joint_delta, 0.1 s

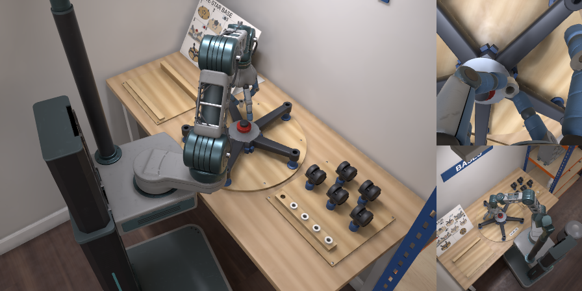R joints 37 -86 22 98 0 61 57, 452 202 148, 0 0 -100, 99 -13 0, 18, tips 0 -17 157, 97 0 155, 0 20 157, -98 0 155. Torso joints 585. Base. Camera -83 -820 1130, 27 63 -73, 91 -41 -1

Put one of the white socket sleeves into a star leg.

R404545558416499523551485t500507497i500500500m500488495r500500500 B500500500
